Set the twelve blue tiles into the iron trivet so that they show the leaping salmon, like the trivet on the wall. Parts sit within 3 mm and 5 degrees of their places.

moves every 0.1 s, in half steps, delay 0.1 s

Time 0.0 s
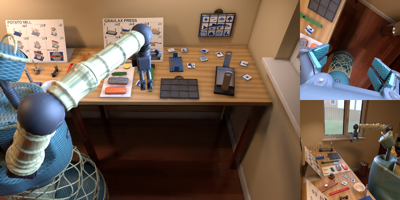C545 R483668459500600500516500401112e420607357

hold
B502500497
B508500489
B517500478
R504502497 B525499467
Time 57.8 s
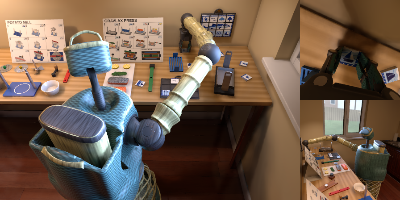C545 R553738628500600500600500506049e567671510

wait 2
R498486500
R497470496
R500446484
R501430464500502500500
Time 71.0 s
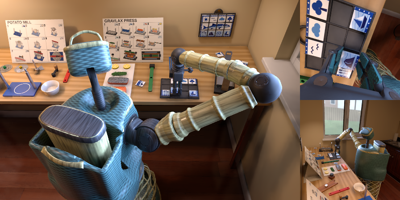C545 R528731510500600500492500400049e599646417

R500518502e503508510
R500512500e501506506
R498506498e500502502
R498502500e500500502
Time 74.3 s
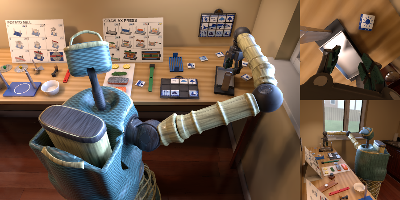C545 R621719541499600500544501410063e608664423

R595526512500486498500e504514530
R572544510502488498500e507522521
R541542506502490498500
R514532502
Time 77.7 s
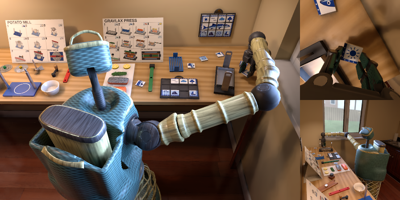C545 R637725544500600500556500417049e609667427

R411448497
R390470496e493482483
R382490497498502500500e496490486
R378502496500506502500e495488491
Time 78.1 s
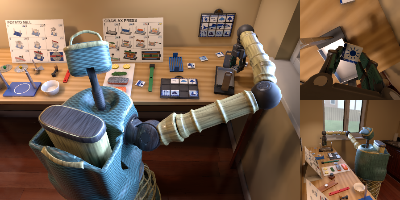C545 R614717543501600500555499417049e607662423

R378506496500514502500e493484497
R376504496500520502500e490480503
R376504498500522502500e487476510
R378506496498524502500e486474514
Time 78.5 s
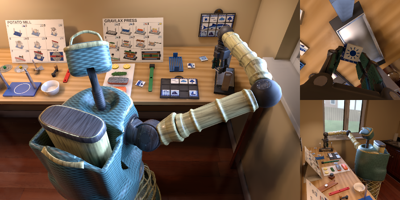C545 R588718542501600500544500410049e605658424

R378506496500524502500e483468519
R378506496500522502500e479466523
R378506496500522502500e476464530
R376506498500524502500e473460534
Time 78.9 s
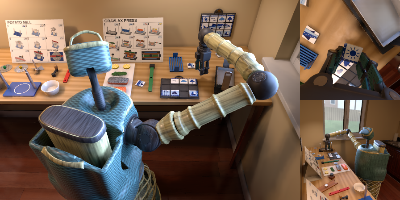C545 R561720541501600500527500404049e600650429

R376506498500524502500e467456539
R376506496500522502500e464454544
R376506496500522502500e458454547
R378508496500522502500e453452551
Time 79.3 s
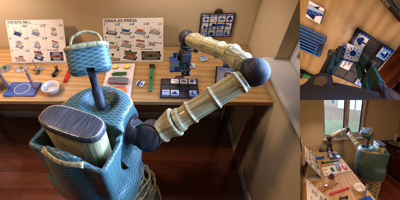C545 R534721540501600500510500400049e591639438

R380514497500522502500e449454554
R391522498500522502500e450460556
R421530497500516502500
R455532498501510504500
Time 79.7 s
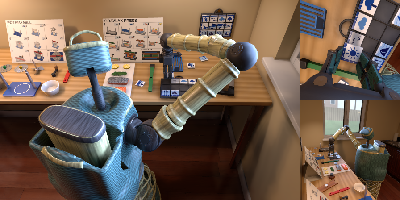C545 R512726540501600500495500400049e581630450

R482526501501506504500
R494516503
R498508500
hold
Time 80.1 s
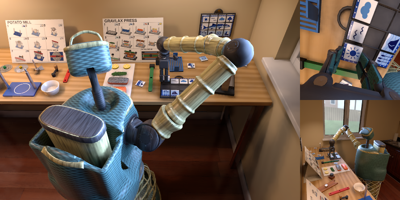C545 R510730540500600500492500400049e580630452

hold
hold
R500510500
R500520500e502506512
R500522502500502500500e502508512
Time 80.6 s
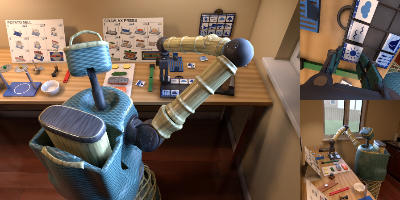C545 R510731540500600500492500400049e580631453

R498518500e501506510
R498512500e501504506
R500506500
hold
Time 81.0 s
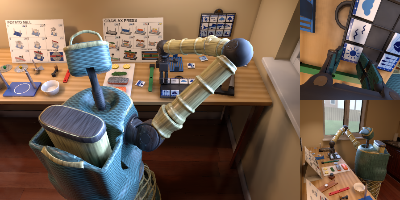C545 R510735540500600500492500400049e580631455

hold
hold
R498500500500500500513
hold
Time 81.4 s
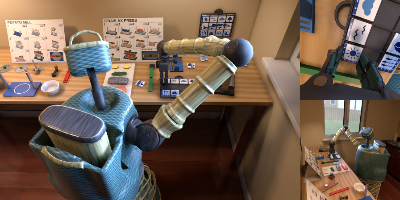C545 R510735540500600500492500400050e580632455

hold
hold
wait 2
R500484500
R503464504500504498500
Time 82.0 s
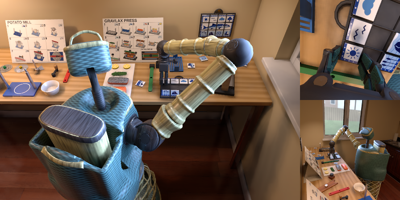C545 R510735540500600500492500400063e580631454

R518438514500514498500e497486476
R536424525500522500500e502490469
R565438543500528500500e505496479
R588460560500532500500e505504495
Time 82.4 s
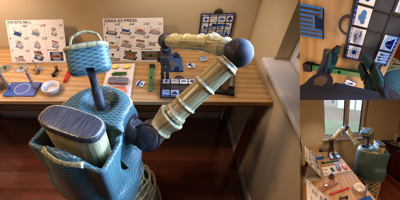C545 R516721544500600500479500402063e580629449

R597484569500532500500e507510507
R599496568500532500500e507514517
R599500568500530498500e503516524
R599502570500530498500e500516530
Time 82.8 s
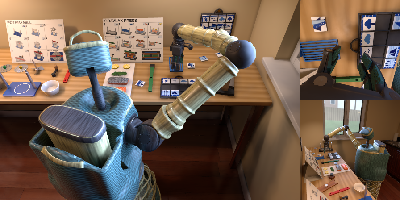C545 R537717559499600500456499410063e582632452

R599502570502532498500e501516534
R601502570502532498500e499516536
R601502570502532498500e496518543
R599504570502532498500e493520548
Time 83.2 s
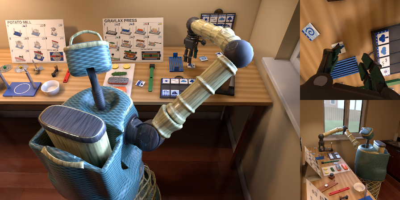C545 R559717574499600500436499423063e582636460

R599502570502530498500e491522552
R599502568500530498500e490526558
R599502570500532498500e489530562
R599504570502532498500e487536567
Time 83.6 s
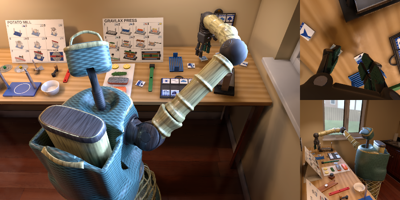C545 R582717589499600499420499441063e580642473

R599504570501532496500e484544571
R597508569501530496500
R593522567502530498500
R582538561502528498500
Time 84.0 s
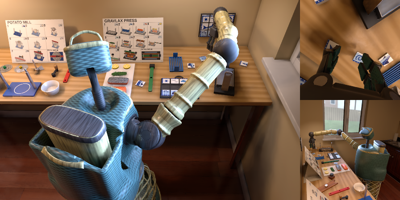C545 R604718604499600499408499461063e576654490

R557546542502522498500
R527546520502516498500
R507532507e505520507
R500516502e506508499
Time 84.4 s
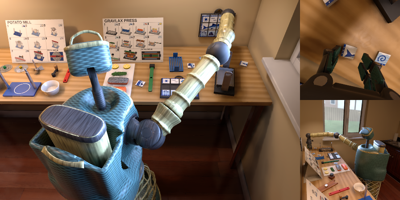C545 R615727611499600500403499476063e575663498

R500508500500500498500e502502500
hold
R498500500
hold
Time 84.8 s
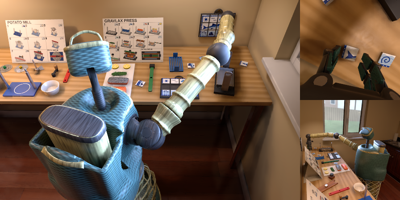C545 R615729611500600500403500476063e575663499

hold
R498516500
R498530500
R500536500
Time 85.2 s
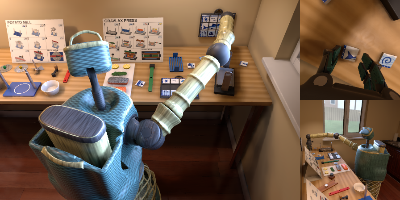C545 R615732612500600500403500476063e575664499

R500532500
R498522500
R498512500
hold
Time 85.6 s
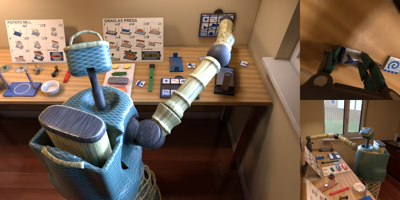C545 R615738612500600500403500476063e576666499

hold
hold
R498498500500500500477
hold
hold
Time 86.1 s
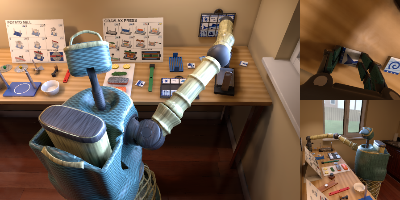C545 R615738612500600500403500476050e576666499

hold
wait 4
R500484498
R497466496500494500500e501490494
R484442486500476500500e505474479
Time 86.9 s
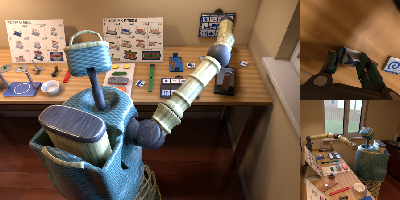C545 R615736611500600500403500476049e576665498

R468432474500456500500e508454460
R445442455500446500500e517442439
R431462439500442500500e528444425
R424480434498440500500e529454421
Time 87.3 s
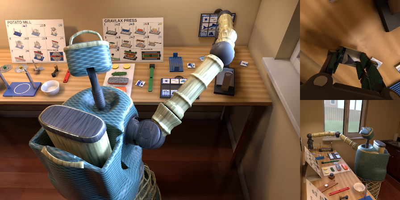C545 R606724604501600500417501444049e580653485

R421492433498442502500e528466425
R419500433498442502500e528476429
R419500431498440502500e527482433
R419498431498440502500e525486438
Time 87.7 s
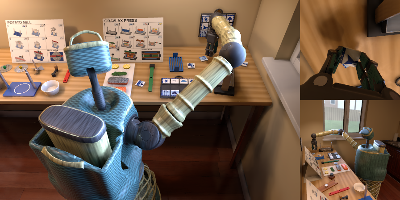C545 R588722589501600501450501413049e586646469

R419500431498440502500e524492444
R419500431496440503500e521496448
R419500433498440500500e519500453
R419500433498440500500e520502455
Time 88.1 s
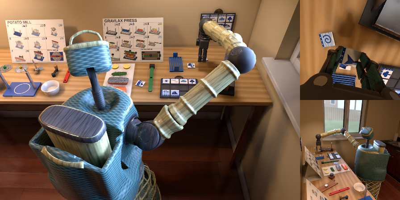C545 R570722574501600501494501400049e590645456

R419500431498440502500e516502459
R419500433498442502500e515506463
R419500433498440502500e513506468
R418500433496440503500e512506474
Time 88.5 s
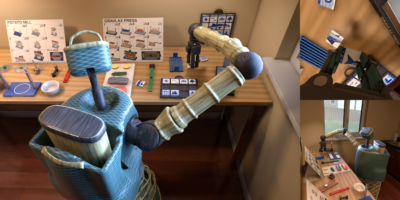C545 R553722559501600501539501408049e593645447

R417500431498440500500e511506478
R419500433498440500500e509506480
R419500431498440502500e508506485
R419502433498442502500e504504489
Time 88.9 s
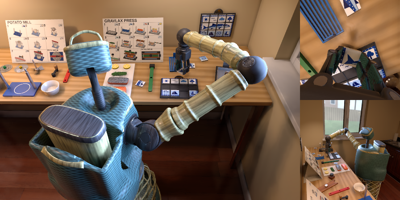C545 R535722544501600501576500435049e595646442

R419504433498442502500e503504495
R422510435498442502500e502506502
R429518442498446500500e501506508
R450526459498460500500
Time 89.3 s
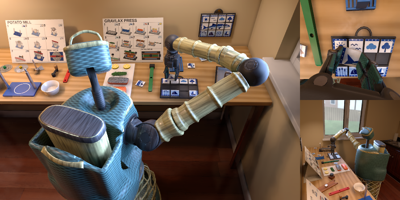C545 R517724530501600501597500475049e596646442

R471530478498474502500
R487524492498486502500
R496514499
R498506500
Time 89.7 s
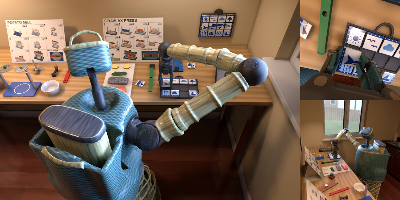C545 R512729525500600500600500492049e596648444

hold
R500500500
hold
hold
R500510500
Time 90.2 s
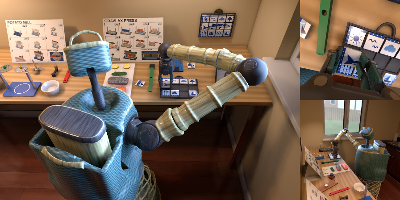C545 R512730525500600500600500492049e596648444

R500520500
R500522502
R500518502
R500512500
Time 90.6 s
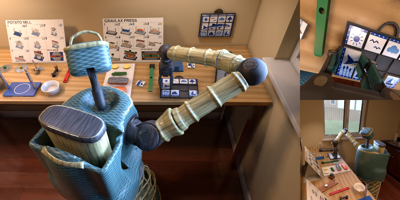C545 R512734525500600500600500492049e596649445

R500506498
R498502500
R498502500
hold
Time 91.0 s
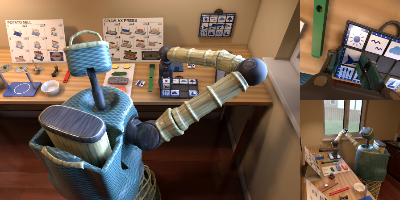C545 R512735525500600500600500492049e596649445

hold
R500498500500500500513
hold
hold
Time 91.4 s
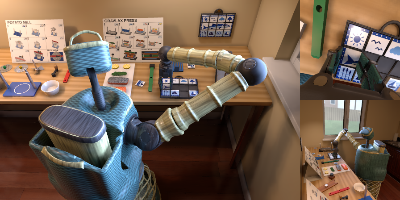C545 R512735525500600500600500492056e596649445

hold
hold
hold
R500486500e502502498
R500468502500504500500e501496492
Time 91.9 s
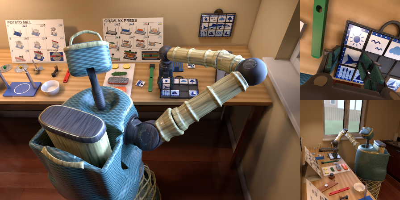C545 R512734525500600500600500492063e597649445

R510442511500514500500e495484482
R522424525500524500500e491476479
R543434548500530500500e492482487
R563458570500534500500e494494503
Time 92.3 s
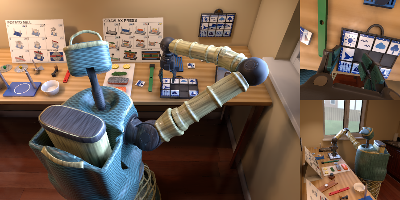C545 R517720531500600500597500476063e595645441

R574482580500534500500e496502515
R577496582500534498500e496502525
R577500582500534498500e492502531
R577502584500534498500e493502533
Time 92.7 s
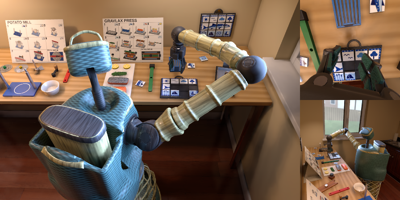C545 R534717549499600499587500451063e594646446

R577502584502534498500e491504536
R577502584502534498500e488502540
R575502582502534498500e486504542
R575502584502534498500e485504547
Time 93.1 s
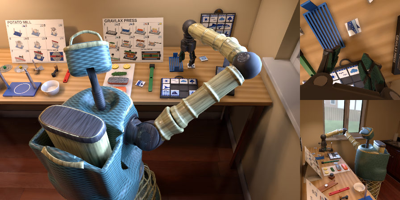C545 R551717567499600499572500430063e592647455

R577502582502534498500e483506551
R577502584502534498500e480508555
R577504582502534498500e478512560
R575506582502534498500e477516562
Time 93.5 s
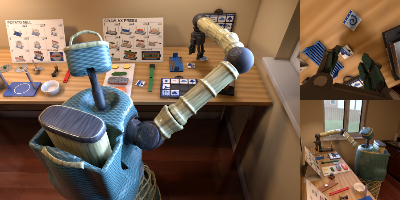C545 R569717585499600499551500414063e588649468

R572520580502534498500e477522566
R563538572502532498500e481530563
R541548547502524498500
R519546521502516498500
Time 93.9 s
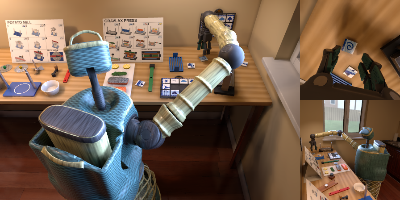C545 R582724600499600499530499405063e584655481

R505530507
R500518502502502498500
hold
hold
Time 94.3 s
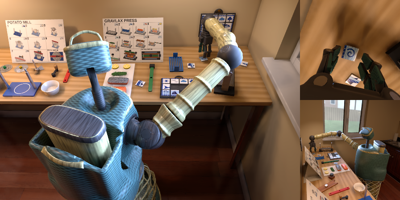C545 R583729601500600500527500404063e584656482

hold
R498516498
R498532498
R498536500e508518503
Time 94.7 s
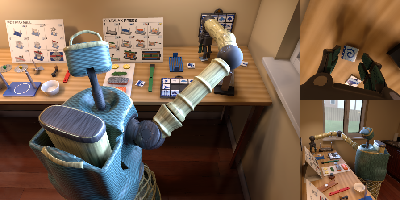C545 R583733600500600500527500404063e584657482

R498530500
R500522500
R500514500
hold
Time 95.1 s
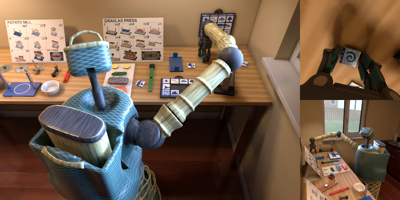C545 R583738601500600500527500404063e585659483

hold
hold
R498498498500500500477
hold
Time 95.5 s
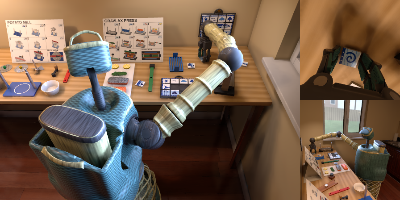C545 R583738600500600500527500404057e586659482

hold
hold
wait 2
R500484500500498500500
R498468498500494500500
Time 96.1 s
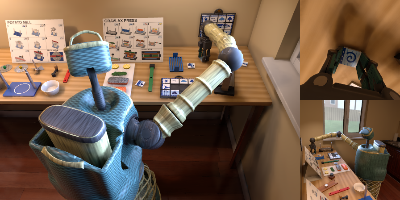C545 R583738600500600500527500404049e585659482

R492448489500476500500
R487436478500454500500e510484472
R479442455500442500500e522486454
R470462436498438500500e528488439
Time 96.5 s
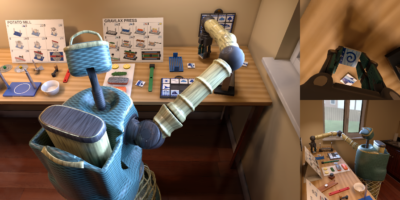C545 R581726597500600500550500413049e587655476

R465478426498436500500e533494435
R462490423498436500500e535500434
R462498423498438502500e533506435
R462500421498438502500e531510437
